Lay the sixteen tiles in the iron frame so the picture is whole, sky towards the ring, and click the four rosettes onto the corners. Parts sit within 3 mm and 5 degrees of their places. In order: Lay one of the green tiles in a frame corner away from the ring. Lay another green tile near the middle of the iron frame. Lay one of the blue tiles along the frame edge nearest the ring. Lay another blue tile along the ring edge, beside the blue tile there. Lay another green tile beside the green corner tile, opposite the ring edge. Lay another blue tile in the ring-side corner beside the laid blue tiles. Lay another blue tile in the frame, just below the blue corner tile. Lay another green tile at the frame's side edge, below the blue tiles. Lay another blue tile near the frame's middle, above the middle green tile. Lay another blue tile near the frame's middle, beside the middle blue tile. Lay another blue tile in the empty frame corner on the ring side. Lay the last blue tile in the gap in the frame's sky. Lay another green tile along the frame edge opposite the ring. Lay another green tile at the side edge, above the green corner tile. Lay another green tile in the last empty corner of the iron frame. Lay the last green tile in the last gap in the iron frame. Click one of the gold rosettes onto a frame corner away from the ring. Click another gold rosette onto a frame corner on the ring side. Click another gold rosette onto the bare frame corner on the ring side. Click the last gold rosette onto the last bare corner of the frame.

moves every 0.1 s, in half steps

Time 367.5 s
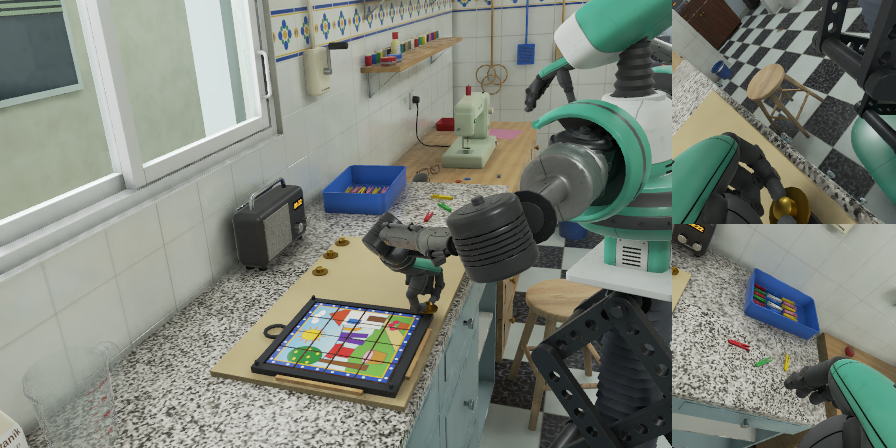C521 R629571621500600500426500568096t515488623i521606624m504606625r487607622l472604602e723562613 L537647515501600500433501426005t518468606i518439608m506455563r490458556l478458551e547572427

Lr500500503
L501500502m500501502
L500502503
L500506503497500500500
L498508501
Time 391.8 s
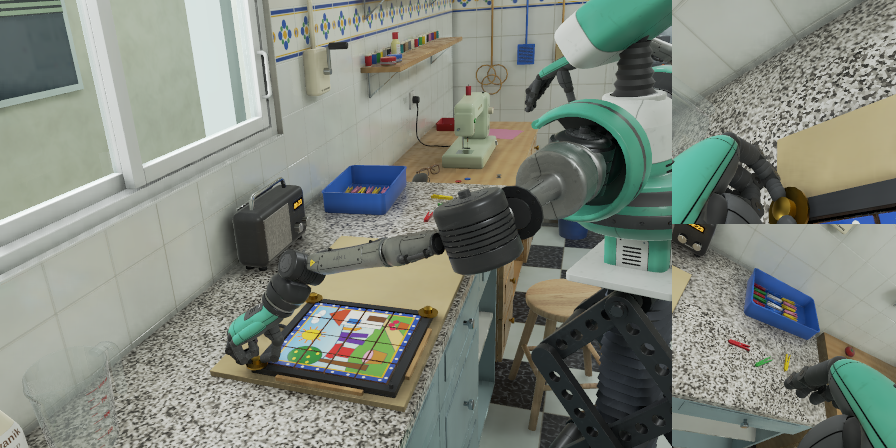C521 R629571621500600500426500568096t515488623i521606624m504606625r487607622l472604602e724562613 L456650480500600500600500497005t518468606i518440607m507455563r490458556l478459551e543570430

L500516500
L500522500
L500526500500500497500
L500530500
L500534500
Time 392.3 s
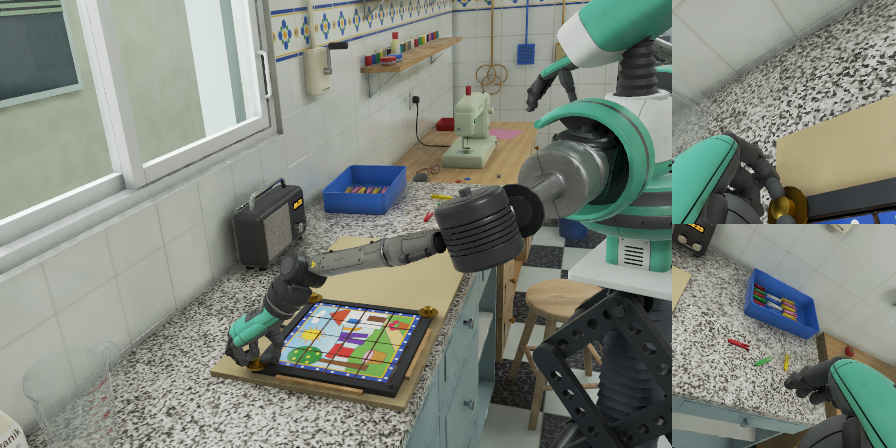C521 R630571621499600500426499568096t515488623i521606624m504606625r487607622l472604602e724562613 L456650480500600501600500497005t517467605i518439606m507455563r490458556l478459551e543570431

L500536500
L500538500
hold
L500540500
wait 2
L496514501497500497500
L498516501
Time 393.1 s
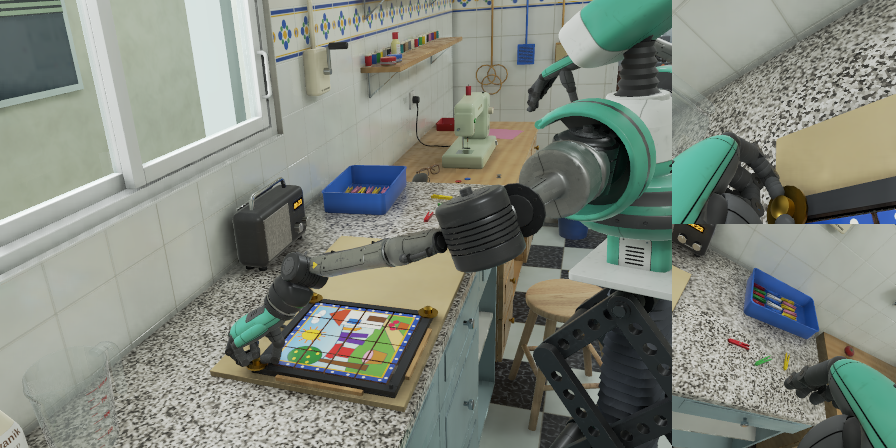C521 R631571621499600500426499568096t515488623i521606624m504606625r487607622l472604602e724562613 L456650480499600501600501497005t517467605i518439606m507455563r490458556l478459551e543570431

L498510501499502496500
L501498502499502496500
L500492503
L500488503
hold
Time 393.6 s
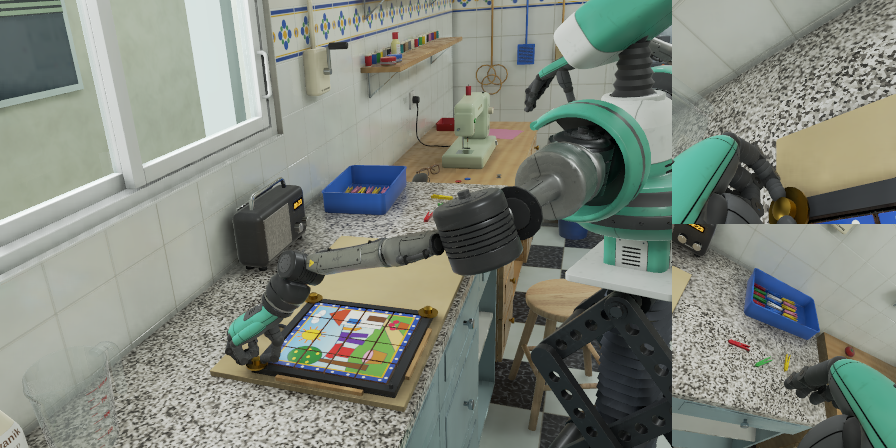C521 R629571621500600500426500568096t515488623i521606624m504606625r487607622l472604602e723562613 L456650480501600500600499497005t517468606i518440608m507455563r490458556l478459551e543570430

hold
hold
L503498500
hold
hold
hold
L501498502
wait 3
Lt501496498i501505498r500499500
Lt500499499i500501499
L502498499t500501500i500499500r500501500
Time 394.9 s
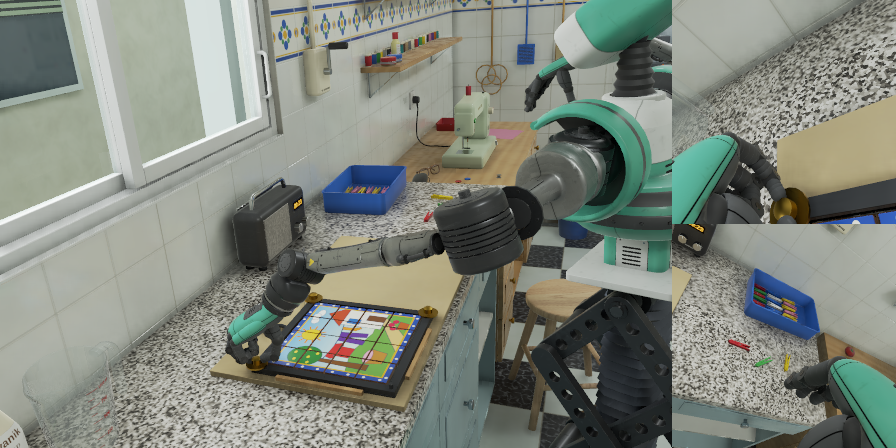C521 R629571621500600500426500568096t515488623i521606624m504606625r487607622l472604602e724562613 L456649480501600500600499496006t517468607i518439608m507455563r490458556l478459551e543570430

Lt500502500i500499500r500501500
Lt500503500i500499500
Lt500503500i500498499
L500500500t500503500i500497499
Li500497500m500500501
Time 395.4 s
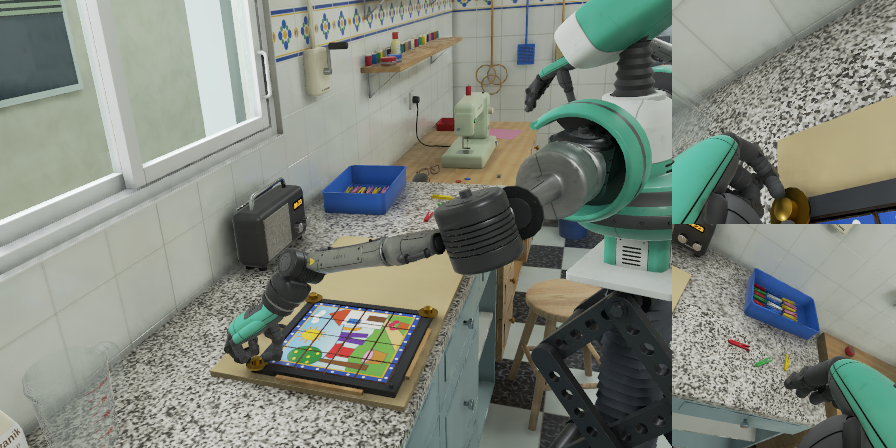C521 R629571621500600500426500568096t515488623i521606624m504606625r487607622l472604602e724562613 L456649480501600500600499496011t517472607i518436608m507455563r490459556l478459551e543570430

L500498500t500502500i500497500m500501505r500501502l501502502
L500486500t499502500i499497500m500501507r500501506l500502505
L500474503t500502500m500501507r500501505
L505464517500498500500m500500505
L510462536500496500500m500500504r500500502l501500502
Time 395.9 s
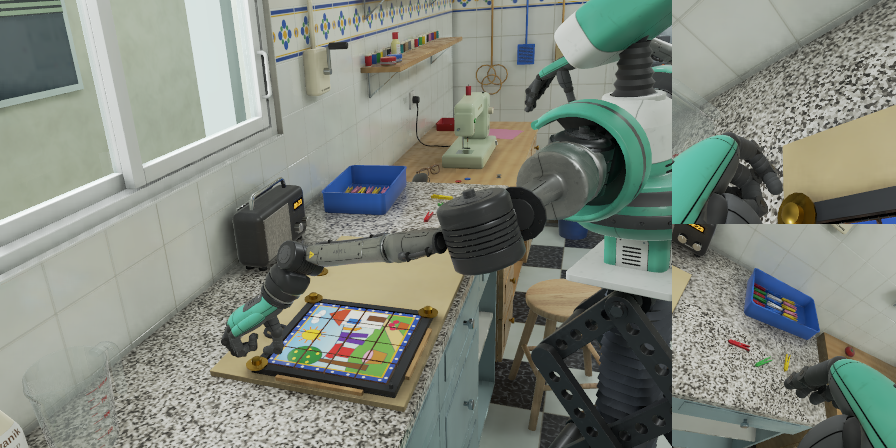C521 R629571621500600500426500568096t515488623i521606624m504606625r487607622l472604602e724562613 L456645481501600500600499497015t517475607i517432608m507457572r490460562l478461556e544570429

L517472568500494500500r500500502
L524488594500490500500r500500502l500500502
L529498618498488501500r500500502l500500502
L534502630498486501500r500500502
L535500637500486500500
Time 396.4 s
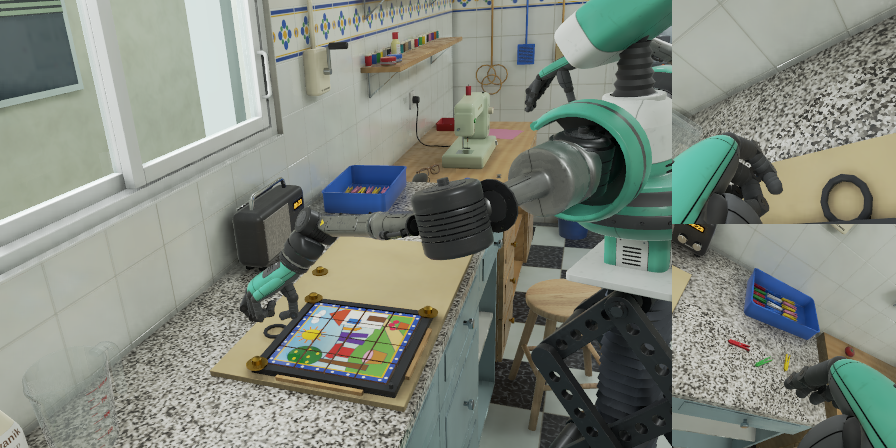C521 R629571621500600500426500568096t515488623i521606624m504606625r487607622l472604602e724562613 L462641502500600500600500504016t517475607i517432608m507457574r490460565l479461559e535568439

L534500635500486500500e443486596
L534500635500486500500e446484609
L535498634500486500500e454488618
L537500636500486500500e464496625
L535498637500486500500e476498625
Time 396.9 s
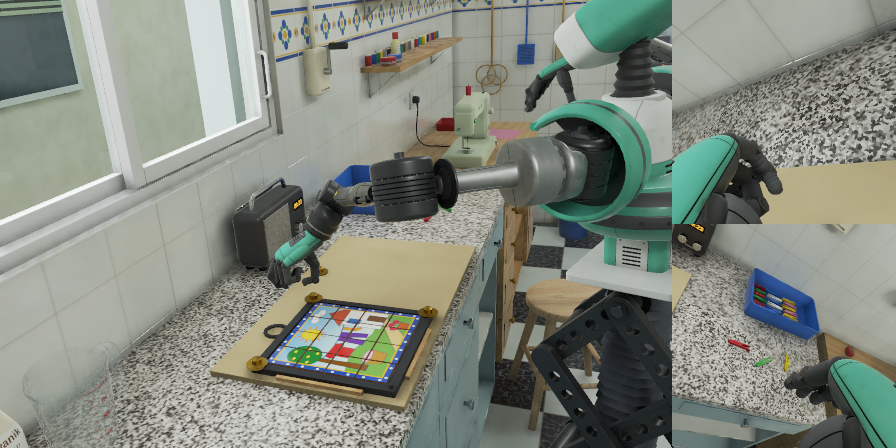C521 R629571621500600500426500568096t515488623i521606624m504606625r487607622l472604602e723562613 L471641540500600500598500519016t517475607i517432608m507457574r490460565l479461559e523566467

L535502634500488500500e486504635
L536502631500488500500e499510632
L532514621500488500500e510518627
L527524604500490500500e520520610
L521526575500492500500
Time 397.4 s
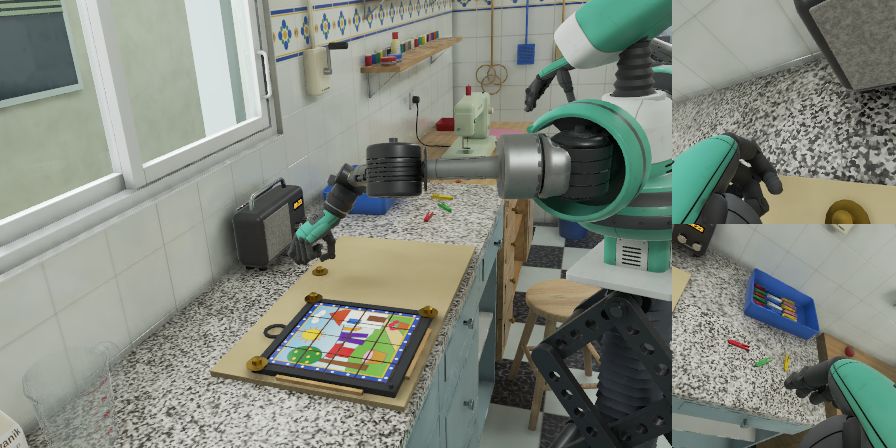C521 R629571621500600500426500568096t515488623i521606624m504606625r487607622l472604602e723562613 L479643569500600499596500529016t517475607i517432608m507457574r490460565l479461559e523569500

L513520548501496502500
L506510522501498502500
hold
hold
hold
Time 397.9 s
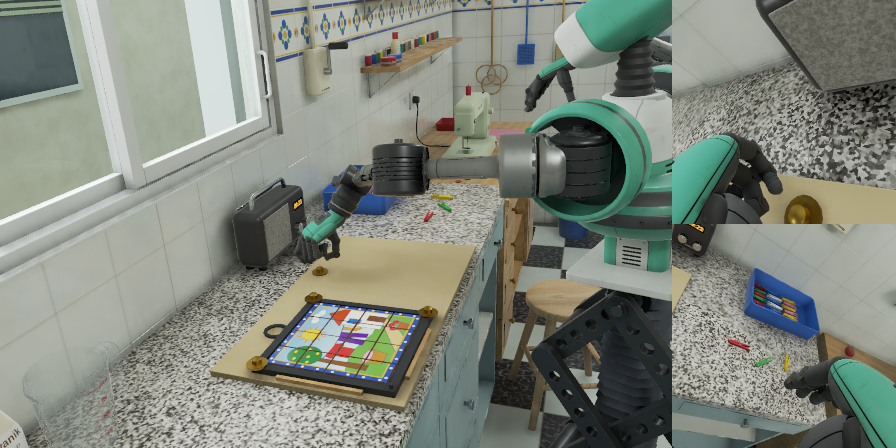C521 R629571621500600500426500568096t515488623i521606624m504606625r487607622l472604602e724562613 L482647578500600499595500531016t517475607i517432608m507457574r490460565l479461559e525571507

L500514500
L502528499
L502532499502502499500
L500526500
L500518500
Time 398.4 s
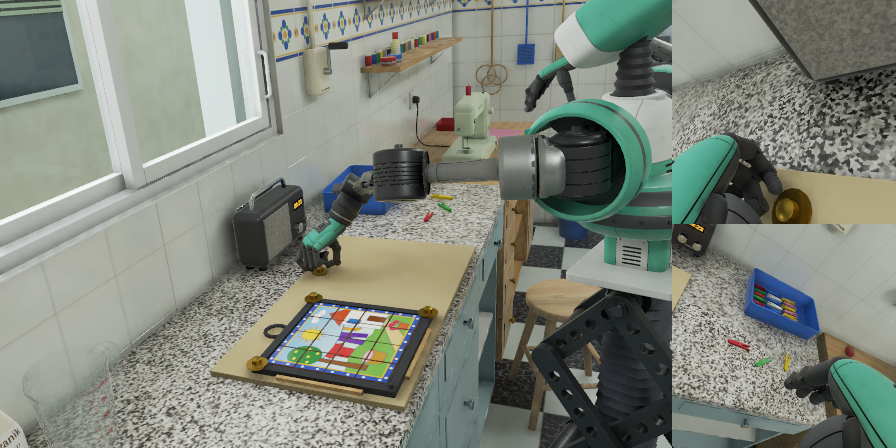C521 R629571621500600500426500568096t515488623i521606624m504606625r487607622l472604602e724562613 L482652578501600500595500531016t517475607i517432608m507457574r490460565l479461559e526574508

L500510500t500497500i500503500
Lt500495500i500505500
hold
L503504500t500497500i500505500
Li500505500
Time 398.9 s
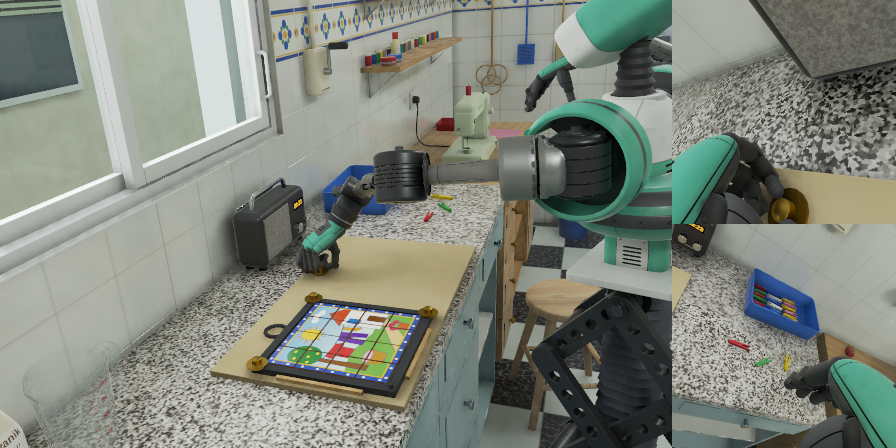C521 R629571621500600500426500568096t515488623i521606624m504606625r487607622l472604602e724562613 L481653578500600500595500531009t517470607i518436607m507457574r490460565l479461559e526575508

Lt500498500
Lt500497500
Lt500501500i500501500
Lt501499499i501503499m500500499
Lt501496498i501505498m500500497r500500497l501500498
L502502499t501495498i501506498
L503494500t501494498i501506498m500500497r500500497l501500497
L503482497t500494498i501506498m500500497r500500497
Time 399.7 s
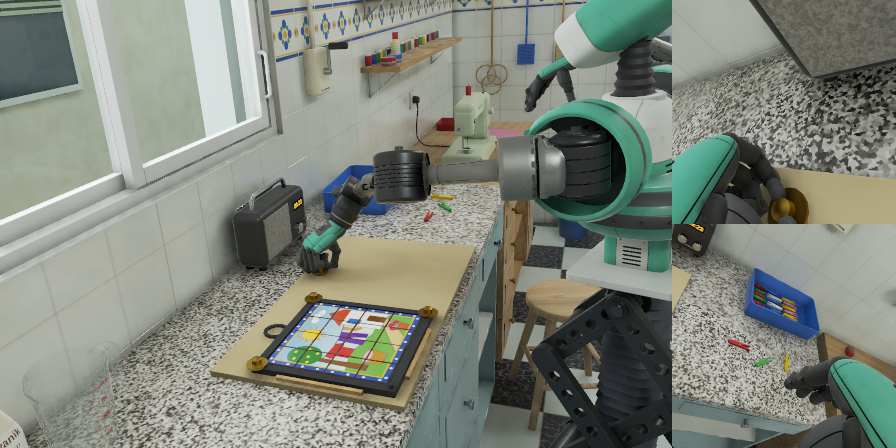C521 R629571621500600500426500568096t515488623i521606624m504606625r487607622l472604602e724562613 L482653578500600500595500531005t518468606i518440607m507457571r491460563l479461557e526574508

L505468485500496500500i501506498m500500497l500500498
L508458466500494500500t500496498i501505498m500500497r500500497l500500498
L515452439500490500500t500498499i500503499m500500497l500499498e481466439
L523456414500486500500i500504498r499499498e481462418
L530472389500482500500t500497499i500505498m500499498l500499499
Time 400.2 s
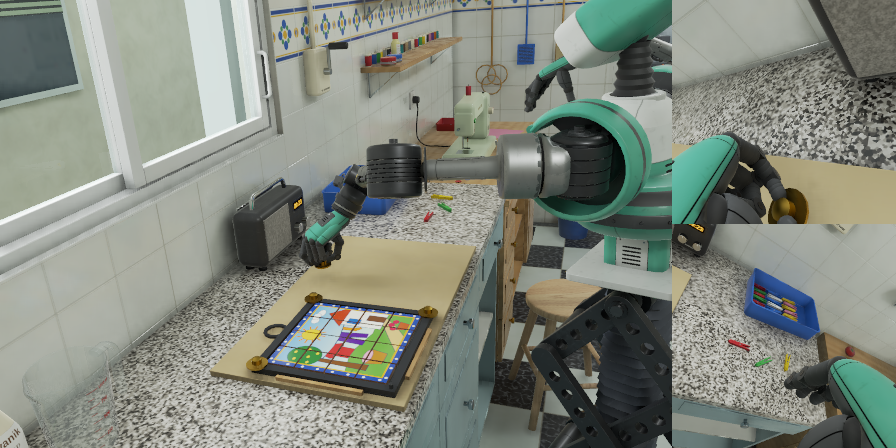C521 R629571621500600500426500568096t515488623i521606624m504606625r487607622l472604602e724562613 L485643567500600500593500537005t518468606i518440608m507457566r490460559l479460554e522568496

L534490375499480498500t500496498i501506497m500499498l500499499
L535498368499478498500m500499498r500499498l500499498
L535500368499478498500t500495497i501507496m500499498
L537500369499478498500r500499499e517496392
L537500369499478498500r500499499l500499499
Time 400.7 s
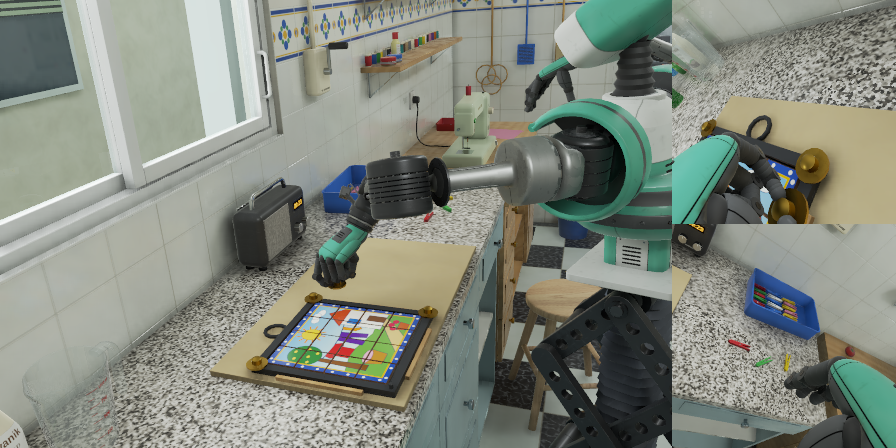C521 R629571621500600500426500568096t515488623i521606624m504606625r487607622l472604602e724562613 L494642534500600500585500553005t518468606i518440608m507455563r490459557l478459552e523566467

L537500369499478498500
L535502368499476498500
L535502368499476498500
L535502368499478498500
L535500368497478500500
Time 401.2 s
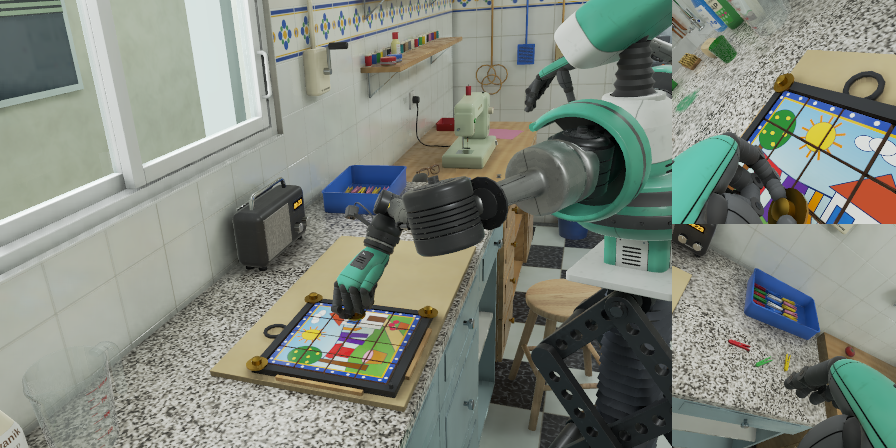C521 R629571621500600500426500568096t515488623i521606624m504606625r487607622l472604602e724562613 L503642501500600501573499569005t518468606i518440608m507455563r490458556l478458551e536569438

L537500369497478500500
L535500370499478498500e614514408
L532502373500480500500e621514420
L530512383500480500500e613510441
L528522398499482498500
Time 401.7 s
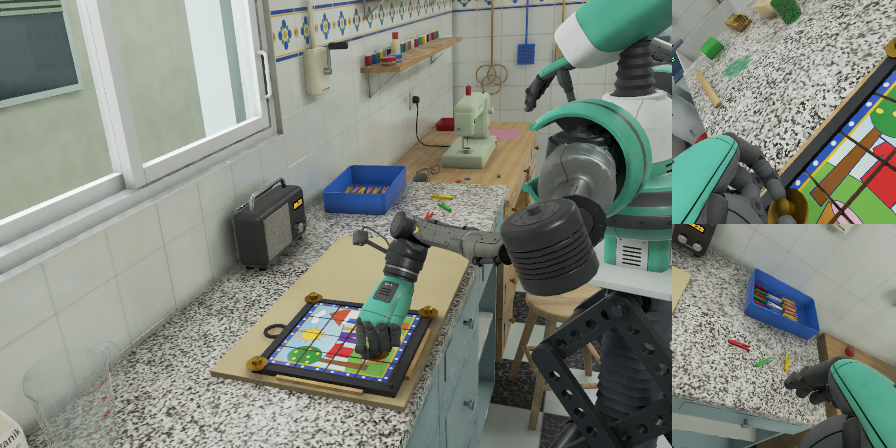C521 R629571621500600500426500568096t515488623i521606624m504606625r487607622l472604602e724562613 L511643468500600501559499581005t518468606i518440608m507455563r490458556l478458551e565572416

L522522425499488498500
L515516450498492501500
L509508476t500496499r500499500
L503504492t500498499i501505497
Lt500499500i501504498m500501501r500500501l501501501
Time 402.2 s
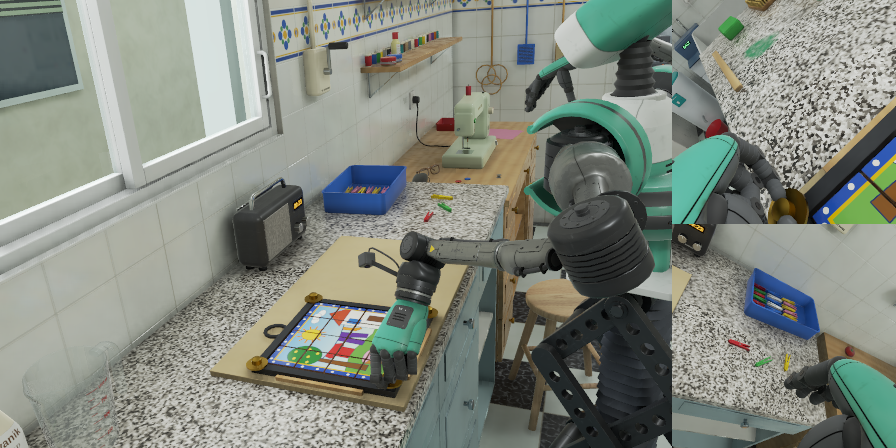C521 R629571621500600500426500568096t515488623i521606624m504606625r487607622l472604602e724562613 L515646457500600500553500585006t518468606i518440608m507455563r490457556l478458551e575571412

Lm500501502r500501502l501501502
Lm500501503
L500500500499500498500r500500502
L500502500
L499506498
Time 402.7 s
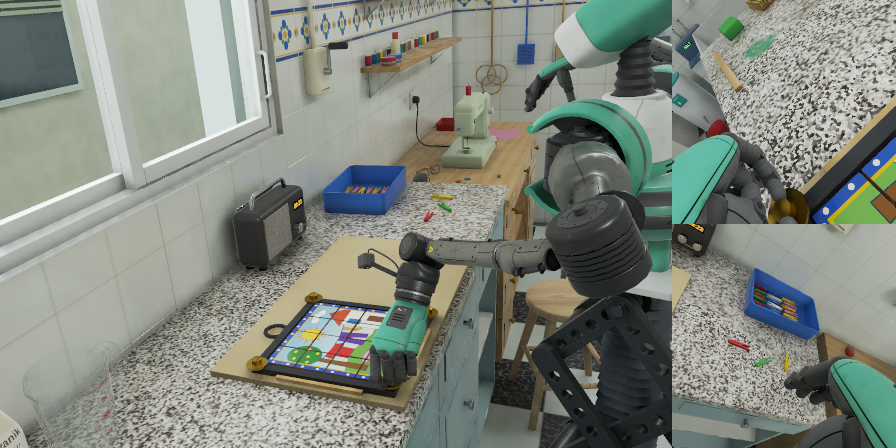C521 R629571621500600500426500568096t515488623i521606624m504606625r487607622l472604602e724562613 L515647457501600500553500585006t518469607i518440608m507456566r490458559l479459553e574571412

L500510500
L500512500
L500510500
L500506500
hold
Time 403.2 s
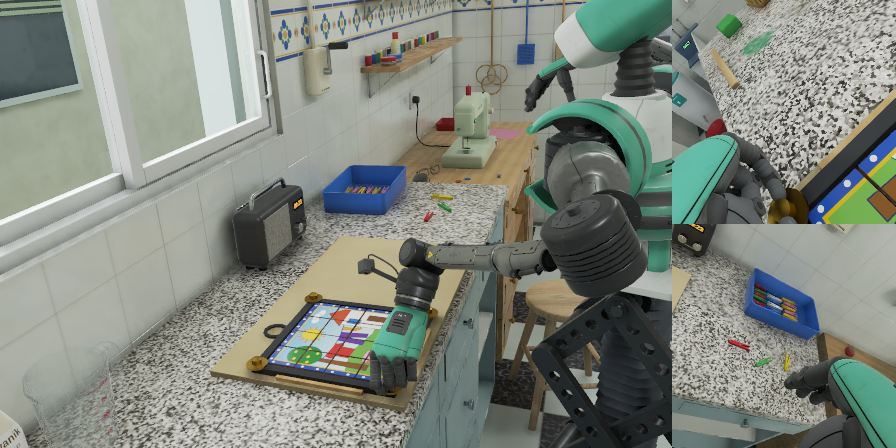C521 R629571621500600500426500568096t515488623i521606624m504606625r487607622l472604602e724562613 L515649456501600499553500585006t518469607i518440608m507456566r490458559l479459553e573571412

L500502500l500501501
hold
Lt500497499i501505498
L500506500t500496498i501505497m500500499r499500499l500499499
L500512500i501506497m500499498r499500498
L500516500t500495498r500499498l500499498
L500520500i501507497m500499498r500499498
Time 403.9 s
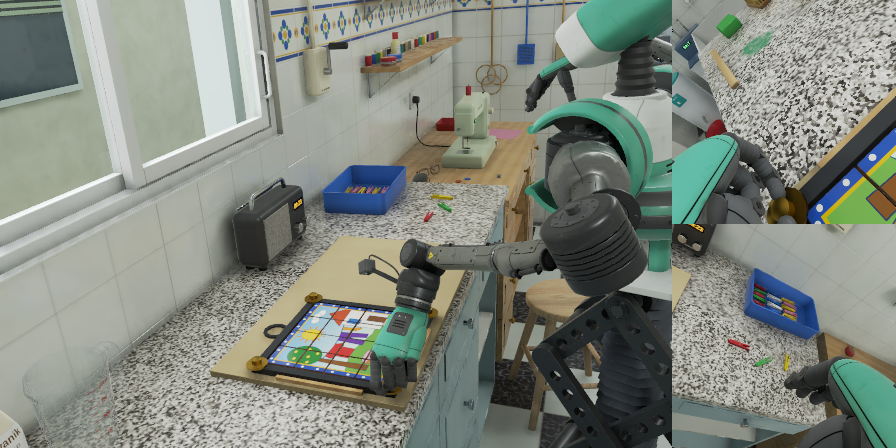C521 R630571621499600500426500568096t515488623i521606624m504606625r487607622l472604602e724562613 L515650457500600499553501585006t518468606i518439607m507455564r490458558l478459552e573570413

L500524500
L499526498t501495498i501507498
L499526498
L499528498r500500499
hold
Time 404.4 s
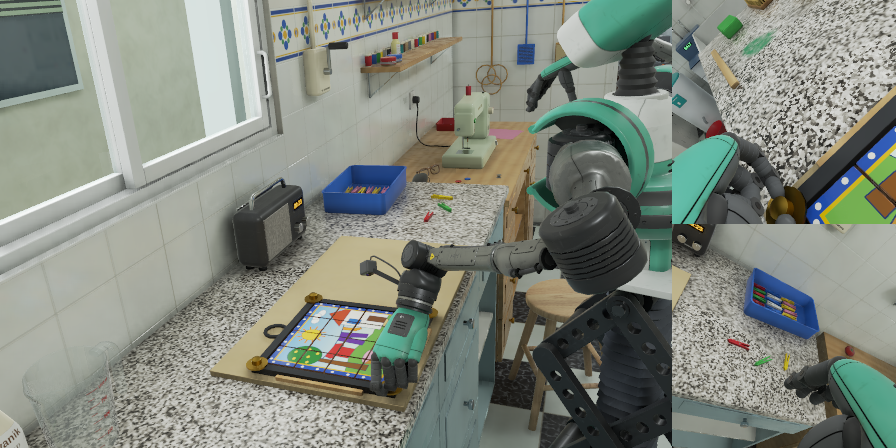C521 R630571621499600500426499568096t515488623i521606624m504606625r487607622l472604602e724562613 L515650457499600499553501585006t518467604i518438606m507455563r490457556l478459551e572570413

L499530498
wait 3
L496510498500500497500
L497514497502500496500
L499508498
L499500498502500496500
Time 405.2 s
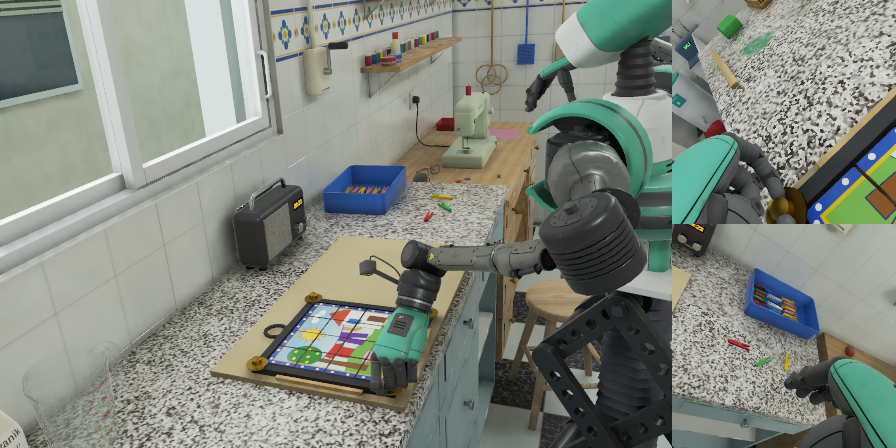C521 R630571621499600500426500568096t515488623i521606624m504606625r487607622l472604602e724562613 L515650457499600499553501585006t518467605i518439606m507455563r490457556l478459551e573570413

L499496498
L499494498t500495498m500500499l500499499
L500494500t500496498i501506498
hold
Lt500495497
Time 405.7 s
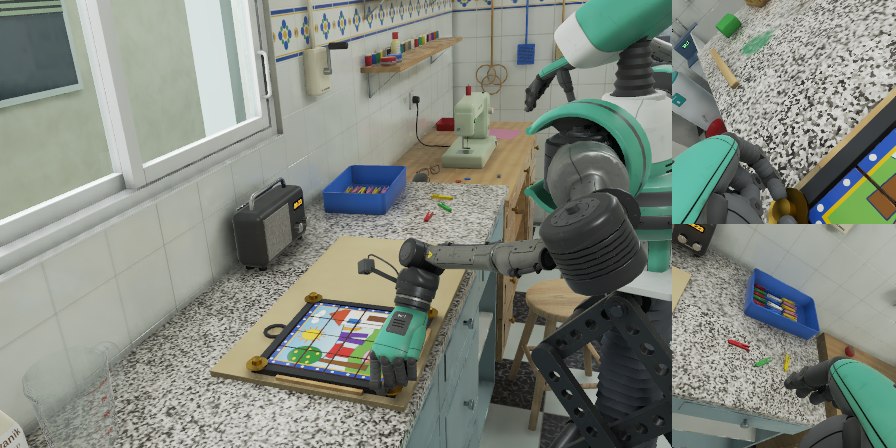C521 R629571621500600500426500568096t515488623i521606624m504606625r487607622l472604602e724562613 L515649456501600500553500585006t518468607i518440608m507455562r490457556l478458550e573570413

Lt500494497i501507497
Lt500495497i500505497
Lt500498499i500502499
Lt500501500i500499500
Lt500502500i500499500
Lt500502500i500498500
Lt500502500i500497500
Lt500503500i500496500
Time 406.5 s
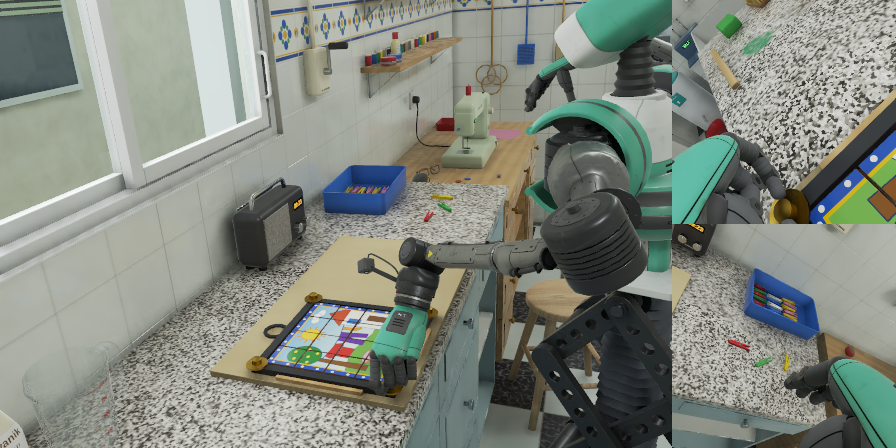C521 R629571621500600500426500568096t515488623i521606624m504606625r487607622l472604602e724562613 L515649456501600500553500585011t518471607i518436608m507455562r490457556l478458550e573570412

Lm500501503r500501502l500501501
Lt500501499i500498499m500501506r500503503l501503503
Lr500502506l500501503
L500498500t499502500i499498500m500500506r500501504l501501506
L500490500t499508501i499492500m500500506
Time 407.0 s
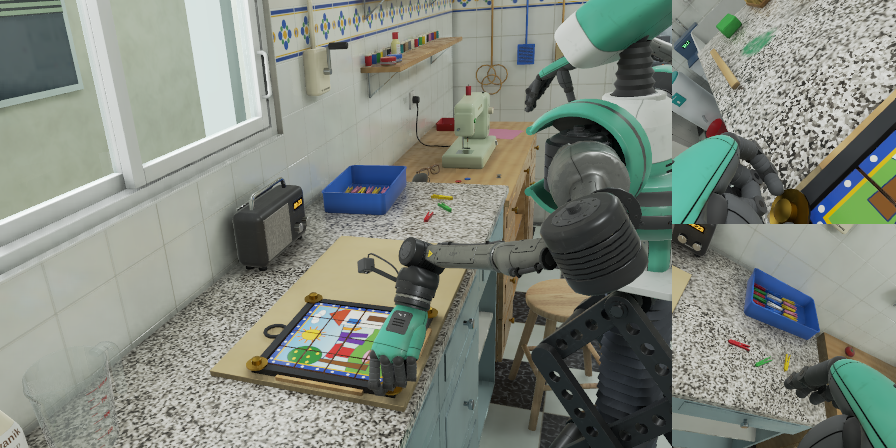C521 R629571621500600500426500568096t515488623i521606624m504606625r487607622l472604602e724562613 L515649456501600500553500585015t517474606i517433608m507456570r490460561l478460556e573570412

L500480500t498513502i498487501r500500502
L494468500500506500500t497515509i498484509r500500502l500500502
L483460499500514500500t498510509i498488510m499500501r500500502
L466456498500528500500i499494507r500500502
L455454494500538500500t499502503r500500502e530496492
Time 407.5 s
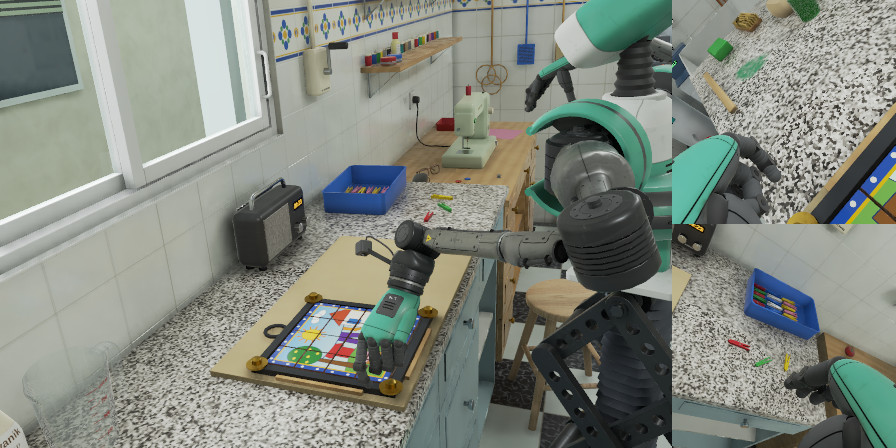C521 R629571621500600500426500568096t515488623i521606624m504606625r487607622l472604602e724562613 L511641456501600500562500579041t515490616i515414618m506456574r490460564l478460559e577569411

L455452491500548500500t500502502r500500502l501501501e539496493
L464450492500554500500t501501501e549494492
L476450494500558503500e556488494
L486452496500558503500e560492495
L494450500501558502500e561490497
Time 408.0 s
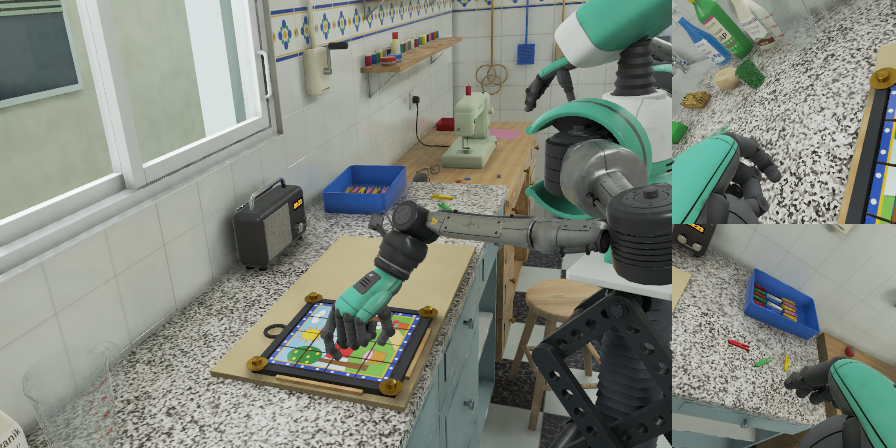C521 R629571621500600500426500568096t515488623i521606624m504606625r487607622l472604602e724562613 L503627455501600499593500538042t515492618i515414618m506456574r490460566l479461560e589567409

L503452503500556500500e555492499
L515450508500552500500e552490502
L522442513500546500500e549490502
L521390511500534500500e534490502
L516348510500522500500e507494502
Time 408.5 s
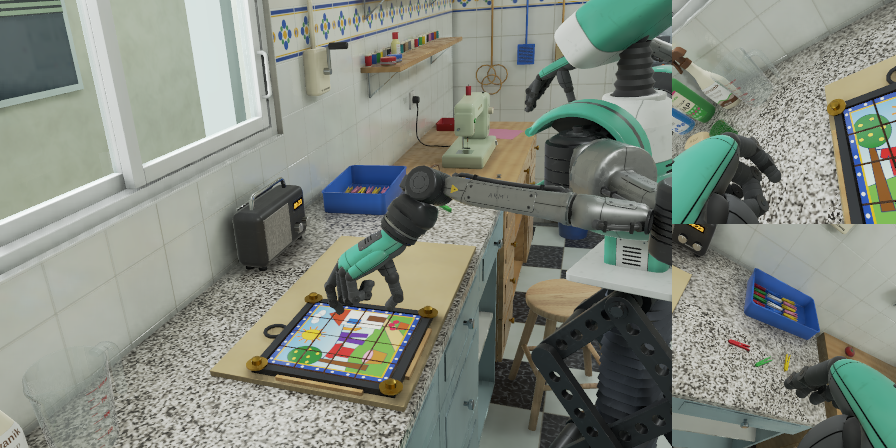C521 R629571621500600500426500568096t515488623i521606624m504606625r487607622l472604602e723562613 L506611457500600499600500502042t515492618i515414618m506456574r490460566l479461560e601564410

L509382508502512499500
L503452503
L499494498
hold
L500500500
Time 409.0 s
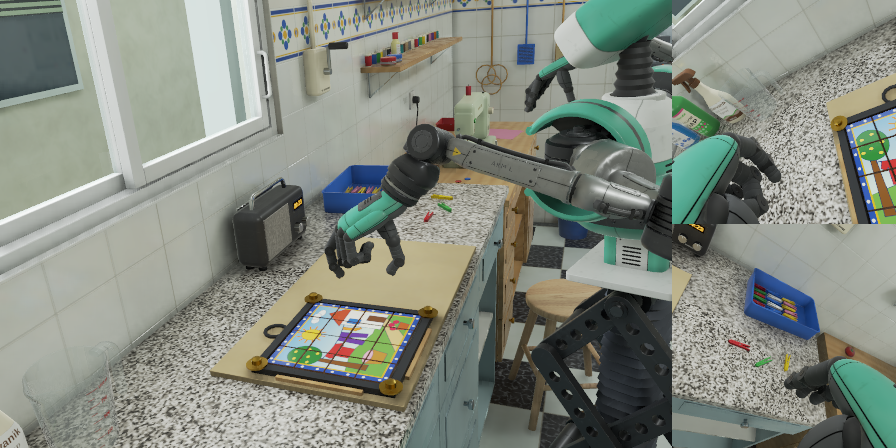C521 R629571621500600500426500568096t515488623i521606624m504606625r487607622l472604602e724562613 L507596458501600500600499496042t515492618i515414618m506456574r490460566l479461560e601564410

hold
hold
hold
hold
hold
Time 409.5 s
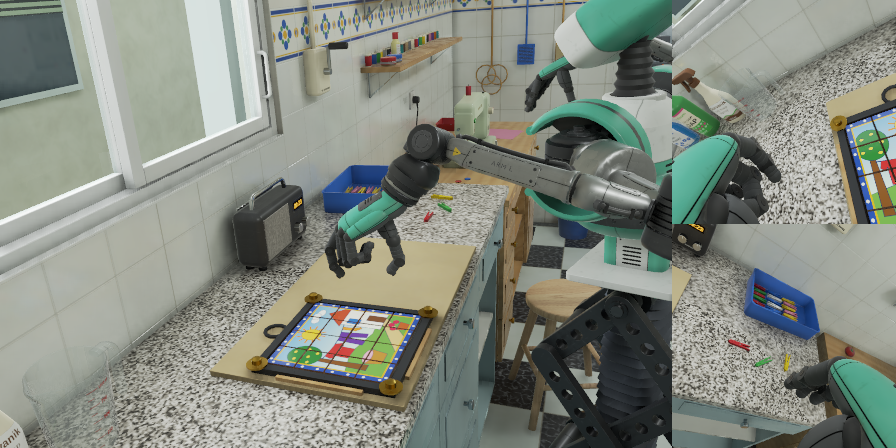C521 R629571621500600500426500568096t515488623i521606624m504606625r487607622l472604602e724562613 L507596458501600500600499496042t515492618i515414618m506456574r490460566l479461560e601564410

hold
hold
hold
hold
hold
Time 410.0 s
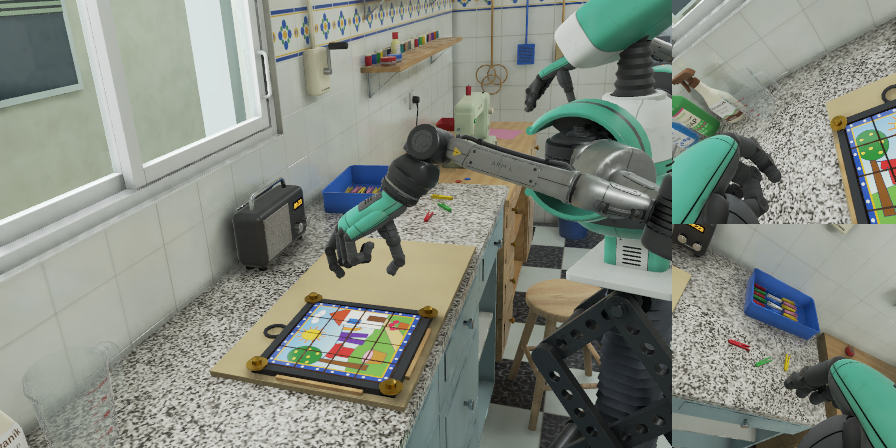C521 R629571621500600500426500568096t515488623i521606624m504606625r487607622l472604602e724562613 L507596458501600500600499496042t515492618i515414618m506456574r490460566l479461560e601564410

done
